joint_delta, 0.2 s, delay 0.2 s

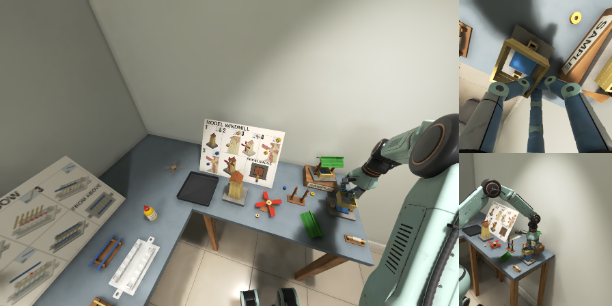R joints 39 33 91 9 50 -25, 401 -342 99, -1 2 -100, 94 -34 -1, 0, tips 0 -10 147, 6 5 145, -6 5 146. Torso joints 230. Base. Camera 57 206 702, 72 -3 -69, -5 -100 0

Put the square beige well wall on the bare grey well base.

R504538494504466491499t500515491i491488493m511487491 B500500500
